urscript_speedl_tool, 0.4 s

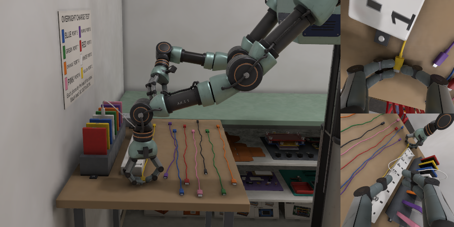R -49 353 1456, -10 69 -72, -62 -61 -50, 20, tips 0 -19 146, 12 18 147, -12 18 146. L -79 537 1089, 0 100 0, 95 0 31, 10, tips 0 15 129, 12 -12 130, -12 -12 130. Base. Camera 1398, 0 27 96, 100 -1 0

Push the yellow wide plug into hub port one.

speedl(in_tool([-0.009, 0.037, 0.036, 0.00, 0.00, 0.00]), a=5) # right
rq_move(214) # right
set_thumb([0.000, 0.000, 0.000]) # right
set_index([0.000, 0.000, 0.000]) # right
set_middle([0.000, 0.000, 0.000]) # right
speedl(in_tool([0.049, 0.021, -0.084, 0.00, 0.00, 0.00]), a=5) # left
rq_move(255) # left
set_thumb([0.000, 0.000, 0.000]) # left
set_index([0.000, 0.000, 0.000]) # left
set_middle([0.000, 0.000, 0.000]) # left
set_base([0.000, 0.000, 0.000])
